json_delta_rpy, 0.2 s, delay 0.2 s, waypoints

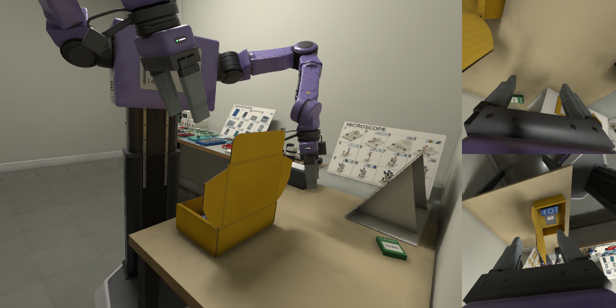R 533 -101 1071, -9 41 -91, -98 -21 0, 70. L 473 343 872, 21 16 -97, -60 80 0, 88. Base. Camera 925 -251 1106, -82 52 -25, 51 85 9

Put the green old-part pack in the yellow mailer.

{"right": {"position": {"x": -1.8, "y": 23.8, "z": -0.3}, "rotation": {"roll": 0.4, "pitch": 0.3, "yaw": 2.8}}, "left": {"position": {"x": -21.6, "y": 20.7, "z": -1.0}, "rotation": {"roll": 0.0, "pitch": -0.1, "yaw": 2.5}}, "base": {"forward": 4.6, "left": -0.1, "turn_left": -1.6}}
